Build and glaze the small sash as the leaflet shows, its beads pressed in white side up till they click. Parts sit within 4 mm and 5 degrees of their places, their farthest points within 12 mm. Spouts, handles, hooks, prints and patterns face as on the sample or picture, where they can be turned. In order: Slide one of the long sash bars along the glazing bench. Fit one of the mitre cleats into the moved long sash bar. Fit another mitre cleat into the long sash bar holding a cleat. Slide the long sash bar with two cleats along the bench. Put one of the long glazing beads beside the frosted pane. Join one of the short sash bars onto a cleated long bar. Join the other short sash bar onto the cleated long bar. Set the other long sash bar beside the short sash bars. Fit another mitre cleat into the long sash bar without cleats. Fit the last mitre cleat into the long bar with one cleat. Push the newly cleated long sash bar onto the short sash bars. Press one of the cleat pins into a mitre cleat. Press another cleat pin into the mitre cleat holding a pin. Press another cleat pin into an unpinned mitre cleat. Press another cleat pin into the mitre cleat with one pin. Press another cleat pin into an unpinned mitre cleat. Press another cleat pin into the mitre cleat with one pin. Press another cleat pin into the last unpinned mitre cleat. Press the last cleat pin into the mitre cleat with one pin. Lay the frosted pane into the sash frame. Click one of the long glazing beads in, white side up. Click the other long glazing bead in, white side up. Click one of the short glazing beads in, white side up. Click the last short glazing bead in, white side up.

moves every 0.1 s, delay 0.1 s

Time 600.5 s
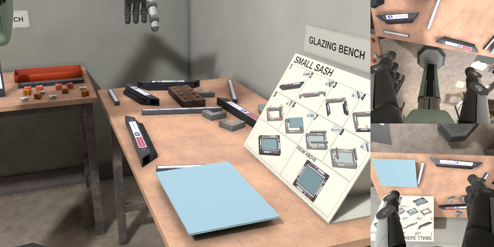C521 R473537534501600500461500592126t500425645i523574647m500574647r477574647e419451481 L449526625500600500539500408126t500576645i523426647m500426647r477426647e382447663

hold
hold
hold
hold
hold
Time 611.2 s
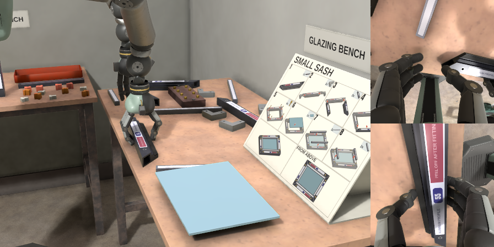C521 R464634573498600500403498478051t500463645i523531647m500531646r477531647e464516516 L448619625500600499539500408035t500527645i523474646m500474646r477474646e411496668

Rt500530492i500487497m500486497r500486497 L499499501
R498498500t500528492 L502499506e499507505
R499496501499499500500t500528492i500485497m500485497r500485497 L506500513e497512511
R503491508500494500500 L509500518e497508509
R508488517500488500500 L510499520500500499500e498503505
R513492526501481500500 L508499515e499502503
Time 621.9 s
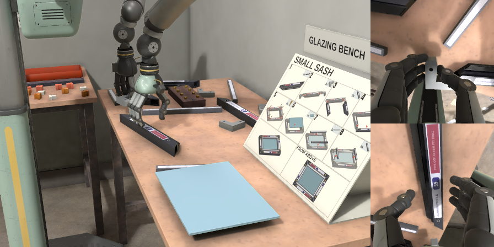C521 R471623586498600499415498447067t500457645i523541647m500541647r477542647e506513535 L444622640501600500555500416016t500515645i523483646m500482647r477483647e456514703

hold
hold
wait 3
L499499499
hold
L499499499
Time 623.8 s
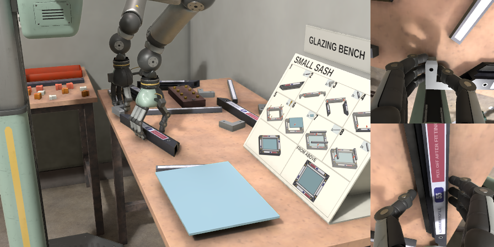C521 R471634586499600498415498447061t500460645i523539647m500539647r477539647e505521537 L440631639500600500552500414015t500515645i523484646m500482646r477483647e456522701

Rt500505500i500495500m500495500r500495500 L499507500
R499500500t500505500i500495500m500495500r500495500
Rt500499500i500495500m500495500r500495500
Rt500501500i500499500m500499500r500499500
Rt500512498i500495499m500495499r500495499
Rt500523494i500491498m500491498r500491498
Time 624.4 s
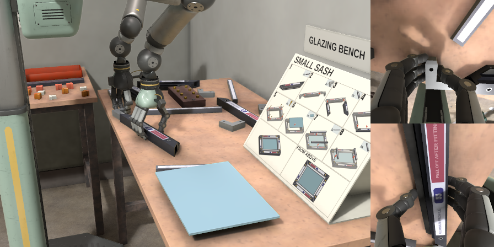C521 R471635586499600498415498447051t500464645i523533647m500533647r477533647e505522537 L440634639500600500552500414015t500515645i523484646m500482646r477483647e455525701

Rt500529491i500487497m500487497r500487497
Ri500487497r500487497 L500499499499501501500
Rt500528492i500485497m500485497r500485497 L502499494
R499499500 L505499489
L508499485
L510499483
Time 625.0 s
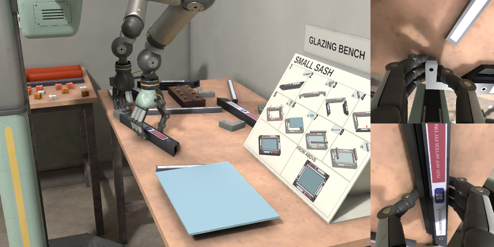C521 R471635586499600498415498447049t500466644i523532647m500532647r477533647e505522537 L442634636499600499551500414015t500515645i523484646m500482646r477483647e456525700

L512499480e511500482
L513499479e512498479
L514499479
L513499481
L510499485
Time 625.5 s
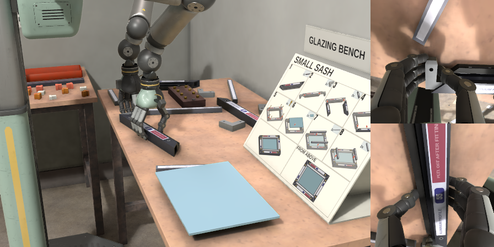C521 R471635586499600498415498447049t500466644i523532647m500532647r477533647e505522537 L449634625499600499551500414015t500515645i523484646m500482646r477483647e462525689

L506499490
L503499495
L501499497
Lt500478489i500514494m500516494r500515494
hold
Rt500521495i500488498m500489498r500489498 Lt500483493i500511496m500513496r500512496
Rt500507499i500496500m500496500r500496500 L499500499t500494498i500504499m500504499r500504499
R498498502t500499500i500501500m500501500r500501500 L498500501t500501500i500500501m500499500r500499500
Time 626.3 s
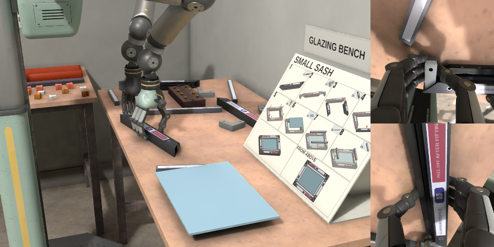C521 R471635585499600497415498447049t500466644i523533647m500533647r477533647e505521537 L452634622498600500551500414015t500515644i523483646m500481646r477482647e464525685

Li500499500
R498498502i500501500m500501500r500501500 Lt500501500
Rt500500499 Li500500499m500499500r500499500
R499497500t500498500i500503500m500503500r500503500 L499497500t500503500i500498500m500497500r500497500
R499489500t500496500i500504500m500504500r500504500 L498487500t500504500i500496500m500496500r500496500
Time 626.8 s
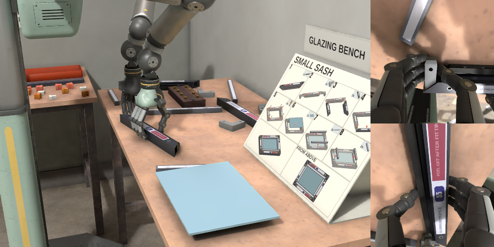C521 R471634586499600498415498447053t500464644i523535647m500535647r477535647e505521537 L452634622499600499551500414020t500517645i523481647m500479647r477480647e464525685

R500480500 L499477500500499500500m500498500r500498500
R504471500500497500500 L502470494500492500500t500504500i500499500m500500499r500501500
R510468502500492500500t500502501i500498500m500498500r500498500e502471495 L505469487500483500500m500501500r500501500
R524475505500483500500t500506501i500494500m500494500r500494500e502472495 L510477477500473500500t500506500i500497500m500497500r500498500
R536487508500475500500t500509501i500490500m500490500r500490500e500480495 L514490471501465500500t500509500i500493500m500493500r500493500e510496474
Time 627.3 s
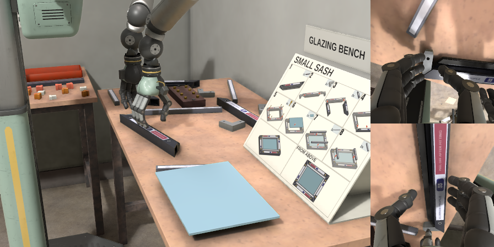C521 R473623586499600498418498442060t500461645i523538647m500538647r477538647e506512535 L453622619499600499562500421027t500521645i523478647m500477646r477478647e465518685

R545495510500470500500t500507500i500493500m500493500r500493500e500485497 L515497468501461500500t500511500i500490500m500490500r500490500e511494466
R549499511500468500500t500508498i500496499m500496499r500496499e500488501 L516499467501460500500t500512500i500489500m500489500r500489500e509497467
R549500511501467500500t500502500m500498500r500498500e500490504 L515499468500460500500t500512500i500489500m500489500r500489500e506504472
R548500511501466500500t500503500i500496500m500496500r500496500e500492505 L514499469500460500500t500512500i500489500m500489500r500489500e505500471
R548499512501465500500t500507498i500496499m500496499r500496499e500502506 L514499469500460500500m500493500e504499470
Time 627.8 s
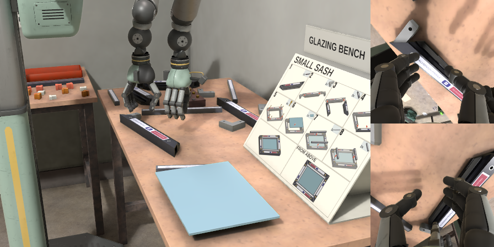C521 R498619591500600499461499408041t500470644i523529646m500529646r477529647e506503535 L462619602499600499598501481052t500535645i523466647m500465647r477466647e470517668

R548499512500466500500t500501500i500499500m500499500r500499500e501504510 L514500469500461499500e502507474
R548500511500466500500t500502500i500499500m500499500r500499500e500500517 L513504473500466500500m500499500e500513478
R548499512501466499500t500507498i500496499m500495499r500495499 L511507478500472500500e499513482
R548499513501466499500t500500501i500499500m500499500r500499500e500506520 L506510486500481500500
R546500512501468500500t500498501e499515522 L502512494500490499500
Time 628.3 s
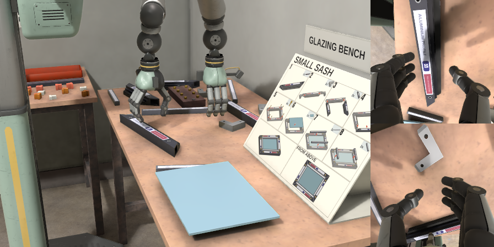C521 R525619597500600499524500403033t500474644i523525646m500525646r477525646e506502542 L469621586498600499589502546067t500543645i523458647m500458647r477458647e471520654

R538507509500473500500e499518523 L500508499
R529511507500479499500
R515513504500488499500
R505511502500495499500
R499507500
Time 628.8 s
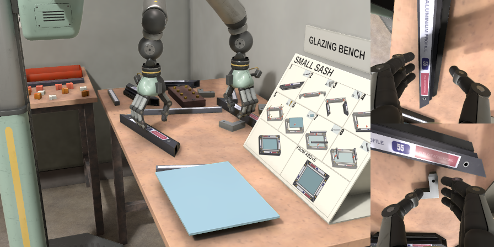C521 R544623602500600500564500423034t500473645i523525646m500525646r477525646e506510553 L470625585498600499584502554067t500543645i523458647m500458647r477458647e471524652

hold
hold
R498499501500500500500
hold
hold
hold
L498499501
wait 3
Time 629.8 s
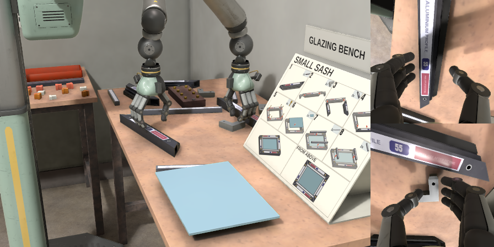C521 R544626602500600500565500424035t500473645i523525646m500525646r477525646e505511553 L470624585498600499584502554067t500543645i523458647m500458647r477458647e471524652

R500507499500501499500
R502516498500502499500
R501517499
R500512500t500502500i500499500m500499500r500499500
R498506500t500505500i500496500m500496500r500496500
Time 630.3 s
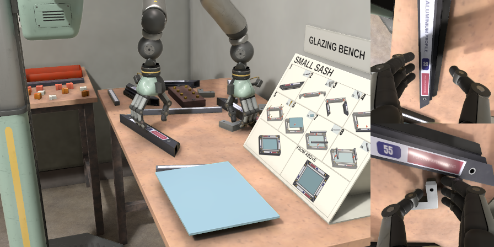C521 R545632601500600500563500422035t500473645i523525646m500525646r477525646e505515555 L470624585498600499584502554067t500543645i523458647m500458647r477458647e471524652

R498502500
Rt500505500i500496500m500496500r500496500
R499500501t500505500i500496500m500496500r500496500
R499500501t500505500i500496500m500496500r500496500
Rt500505500i500496500m500496500r500496500
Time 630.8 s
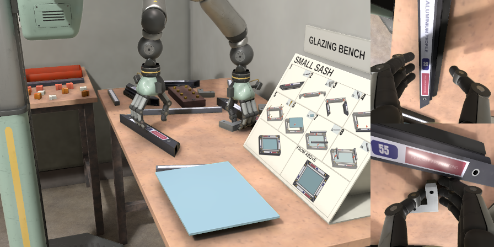C521 R545633601501600500563499422023t500479645i523520646m500520646r477520646e505517555 L470624585498600499584502554067t500543645i523458647m500458647r477458647e471523652

R499500500t500505500i500496500m500496500r500496500
Rt500499500i500496500m500501500r500495500
Rt500499500i500496501m500501500r500501500
Rt500506498i500499500m500497499r500499499
R498499501t500515494i500497498m500493498r500495498
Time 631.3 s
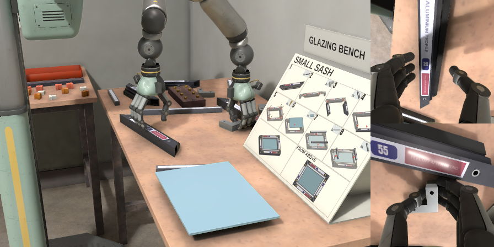C521 R546633601501600500563499422021t500480645i523515647m500519647r477517647e505517555 L470624585498600499584502554067t500543645i523458647m500458647r477458647e471523652

R498497500t500518493i500495497m500491497r500492497
R498494500t500515494i500494497
R499485500i500493498
R499476499
R495470493500501500500t500515494m500491497r500491497
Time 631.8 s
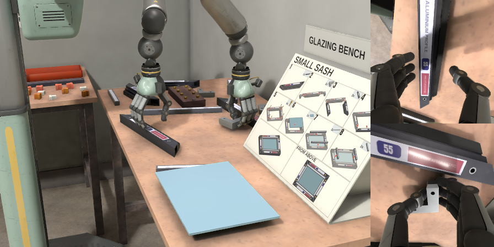C521 R545629601501600500563499423016t500484644i523516646m500518646r477517646e505515554 L470625585498600499584502554067t500543645i523458647m500458647r477458647e471524652

R489470484t500517493i500492497m500490497
R482479470500501500500t500519492i500490497m500489497r500489497
R476491459500502500500t500520491i500490496m500488496r500489496
R473499454500503500500t500519491
R472500453
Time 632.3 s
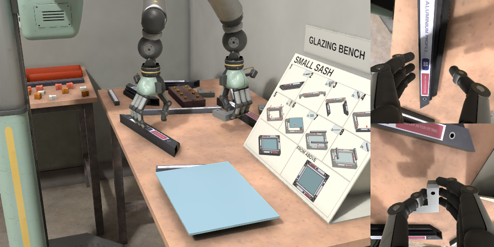C521 R537620587501600500561499421016t500484644i523516646m500517646r477517646e506504537 L470624585498600499584502554067t500543645i523458647m500458647r477458647e471524652

R470501453500502501500e491506447
R471500455500503501500e487514445
R471501453e483513447
R472501453500502501500e480506452
R473500454500502501500e477504454
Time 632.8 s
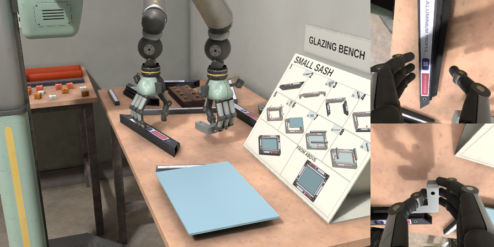C521 R521621560501600500558500418016t500484644i523516646m500517646r477517646e500506507 L470624585498600499584502554067t500543645i523458647m500458647r477458647e471523652

R473500456499502500500e474509454
R476500462499502500500e474509462
R480500468500502501500
R487500479
R491499488
